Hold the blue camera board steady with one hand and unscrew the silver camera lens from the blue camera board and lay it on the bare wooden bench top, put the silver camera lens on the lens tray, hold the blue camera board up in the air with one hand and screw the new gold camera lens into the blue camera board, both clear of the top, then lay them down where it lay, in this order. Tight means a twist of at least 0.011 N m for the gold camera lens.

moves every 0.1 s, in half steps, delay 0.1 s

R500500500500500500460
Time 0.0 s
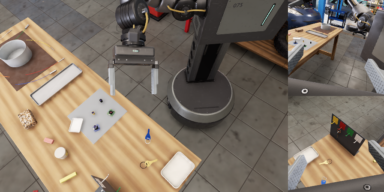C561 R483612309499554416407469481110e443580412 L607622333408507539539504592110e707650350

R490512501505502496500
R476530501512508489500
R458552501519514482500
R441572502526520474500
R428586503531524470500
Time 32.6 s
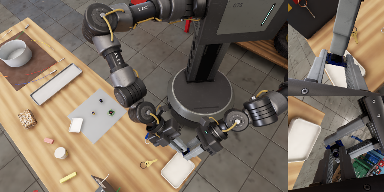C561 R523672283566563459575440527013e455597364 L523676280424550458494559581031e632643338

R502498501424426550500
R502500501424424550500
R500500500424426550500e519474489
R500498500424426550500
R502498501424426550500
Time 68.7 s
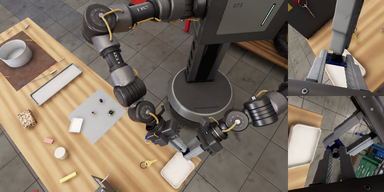C561 R522672284565564459571430505014e453598365 L523676280424550458494559581031e632643338

R500498500485484512500
R500498500456454531496
R500498500433434544500
R502500501425426549500
R502500501424426550500
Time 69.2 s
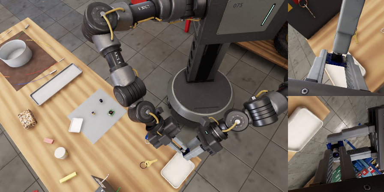C561 R522672284565564459574456550013e455596365 L523676280424550458494559581031e632643338

R502498501424424550500
R500498500424424550500
R500498500424424550500
R500500500423424552500
R502500501424426550500
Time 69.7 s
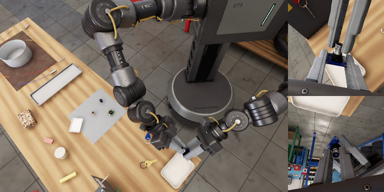C561 R522672284566564459523534591013e458591363 L523676280424550458494559581031e632643338

R502500501424426550500
R502498501424424550500
R500498500424424550500
R502500501424424550500
R502500501424426550500
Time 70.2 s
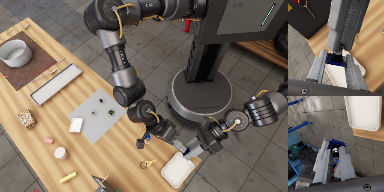C561 R522672284565564459448577538013e463586360 L523676280424550458494559581031e632643338

R502500501424426550500
R502498501424424550500e512490493
R500500500426424550500e500500500
R499500502424424550500e501500498
R499500502424424550500e496502502
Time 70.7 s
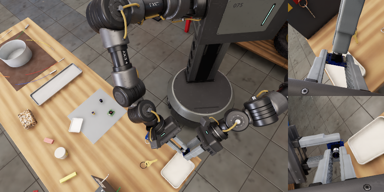C561 R522672284565564459426541446013e466583358 L524676280424550458494559581031e632643338

R502500501424424550500e497502501
R502500501424424550500e496502502
R500500500424424550500
R500500500424426550500e503498499
R500500500424426550500e502498501
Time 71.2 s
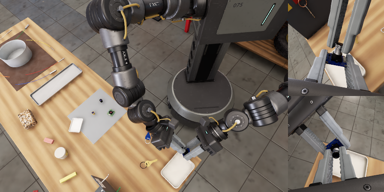C561 R522672284565564459480462409013e466583358 L523677280424550458494559581031e632643338

R500498500426426550500e499500502
R500498500457456529510
R500500500514514490507
R500500500559558462500
R499500502575574451500
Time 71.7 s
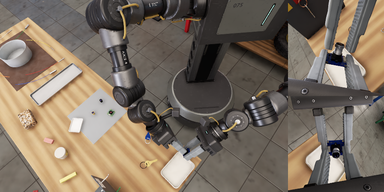C561 R522672284565564459512438422023e466584358 L523676280424550458494559581031e632643338

R501500503576576450500
R502500501576576450500
R500500500576576450500
R500500500575574451500
R500498500575574451500
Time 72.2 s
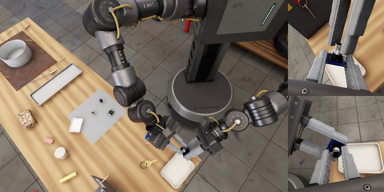C561 R522672284565564459440510420020e460588361 L523676280424550458494559581031e632643338

R500498500576576450500
R500500500576576450500
R502500501574574450500
R502498501574574450500
R500500500576576450500
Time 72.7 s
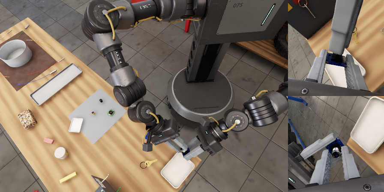C561 R522672284565564459430572500020e456594364 L523676280424550458494559581031e632643338

R500498500575574451500e496508502
R500500500576576450500
R502498501576576450500e500498500
R500500500576574450500
R501498498575574451500e504494498
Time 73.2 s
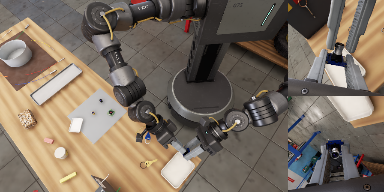C561 R522672284565564459491560579020e454596365 L523676280424550458494559581031e632643338

R500502500576576450500
R502498501575574451500e503494499
R499500502576574450500
R502498501575574451500e500498500
R500502500576576450500e500498500
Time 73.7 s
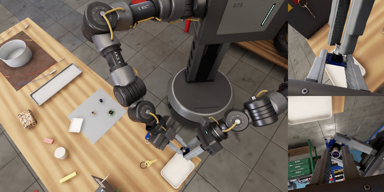C561 R522672284565564459561487578020e455596365 L523676280424550458494559581031e632643338

R501498498575576449500
R500500500576576450500
R499500502560558460500
R500500500530530479500
hold
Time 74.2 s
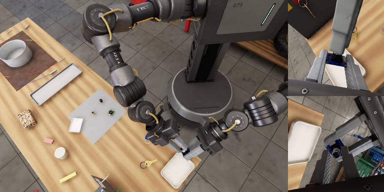C561 R522672284565564459572431508020e453598365 L523676280424550458494559581031e632643338

hold
hold
R501500503500500500489
hold
R500498500
hold
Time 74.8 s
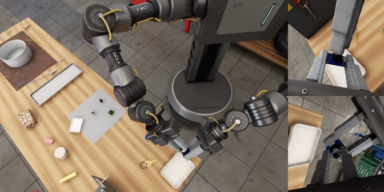C561 R522672284565564459572431507014e453599366 L523676280424550458494559581031e632643338

R500498500495494504500
R500500500470470521500
R500500500443444539500
R500498500428430548500
R500498500425426549500
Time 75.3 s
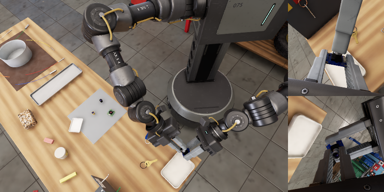C561 R522672284565564459576445535013e454597365 L523676280424550458494559581031e632643338

R500498500425426549500
R500498500425426549500
R502498501425426551500
R502498501424424550500
R503498499425426549500
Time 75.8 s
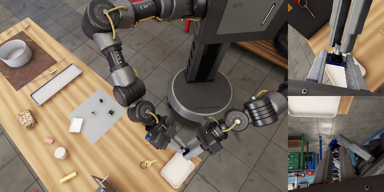C561 R522672284565564459538519591013e457592363 L523676280424550458494559581031e632643338

R502500501425426549500
R502500501424426550500
R502498501424424550500
R502498501425424551500
R502500501426426550500
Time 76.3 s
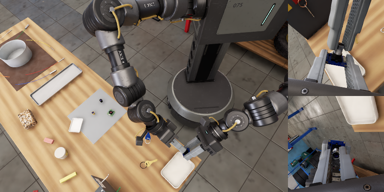C561 R522672284565564459469572562013e461587361 L523676280424550458494559581031e632643338

R502500501425426549500
R501500503425426549500
R501500503426426550500e512490493
R502500501426424550500e500502500
R502500501426424550500
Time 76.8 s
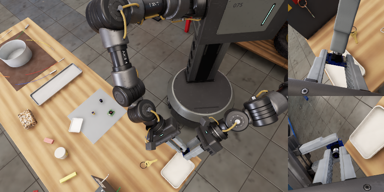C561 R522672284565564459424560474013e466583358 L523676280424550458494559581031e632643338

R499500502425424549500e496502502
R499500502424424550500
R499502502424426550500e496504502
R500502500424426550500e496504502
R500500500425424549500e496502502
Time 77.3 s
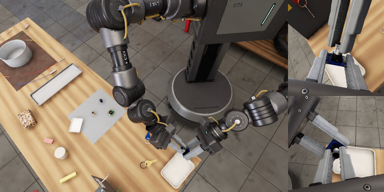C561 R522672284565564459463480409013e466583358 L523677280424550458494559581031e632643338

R500498500426424550500
R499500502430432547500
R499496502454456530500
R495494504482482512500
hold
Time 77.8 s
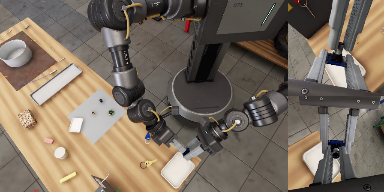C561 R522672284565564459530429437013e468581357 L523676280424550458494559581031e632643338

hold
hold
hold
hold
R487486508503502499500
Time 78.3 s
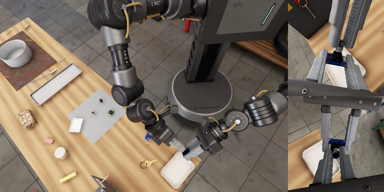C561 R521671284565564459532428438013e468581357 L523676280424550458494559581031e632643338

R471476519508508498500
R449478526528524494500
R434494528549542491500
R428508522559556491500
R426520518563564491500
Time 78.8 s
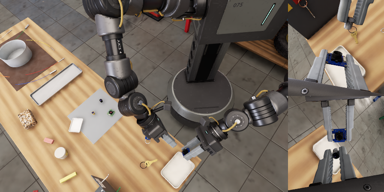C561 R512668289561569462518441421013e465576364 L523676280424550458494559581031e632643338

R427526516563570491500
R426526518561574495500
R425526520557576497500
R427524519554578498500
R427524519550580500500
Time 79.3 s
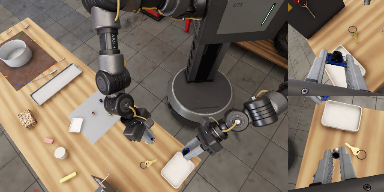C561 R492674293544585471459491409013e464574367 L523676280424550458494559581031e632643338

R426524518548582503500
R427524519544582505500
R427524519541584508500
R427522519534586510500
R427524519532588514500
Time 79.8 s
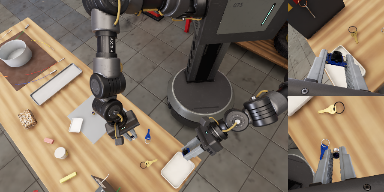C561 R473680298524596484408517464013e465576364 L523676280424550458494559581031e632643338

R429528518528588516500
R434540516525586517500
R451560513519570515500
R471576507511548512500
R488570504506528509500
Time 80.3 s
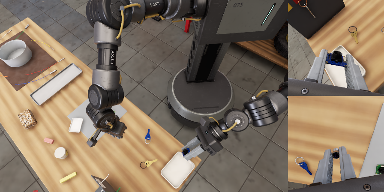C561 R456690302504600497408505539013e467583357 L523676280424550458494559581031e632643338

R497552501502516504500
R500532500
R501522503500504500500
hold
hold
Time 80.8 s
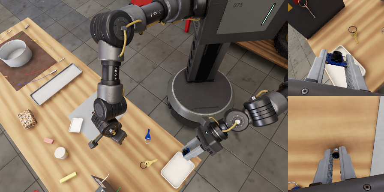C561 R454702302500600500415500552013e467592352 L523676280424550458494559581031e632643338

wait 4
R503498499
hold
hold
hold
R500500500499500502525
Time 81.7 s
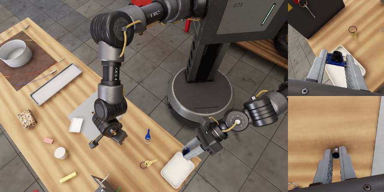C561 R455703302500600500415500553013e467592352 L523676280424550458494559581031e632643338

hold
hold
hold
hold
hold
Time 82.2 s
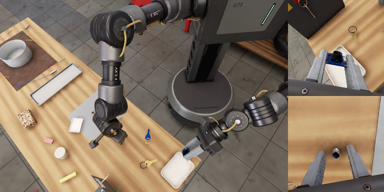C561 R455703302499600500415500553038e467592352 L523676280424550458494559581031e632643338

R500494500497500501500
R498486499491500506500
R497478498483500511500
R498474499477500516500
R502478501471500519500
R506488506468500522500
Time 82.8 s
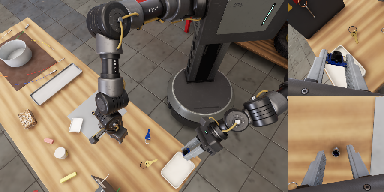C561 R454699302493599489415500553038e465587357 L523676280424550458494559581031e632643338

R506494509467500521500
R506496509468500520500
R506494509468500520500
R506494509468502522500
R506494509468500522500
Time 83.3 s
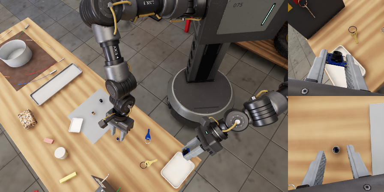C561 R455697304476589461415500553038e459584365 L523676280424550458494559581031e632643338

R508494510467500521500
R508494510467500521500
R508492510470500521500
R506494509473500518500
R506494506480500513500
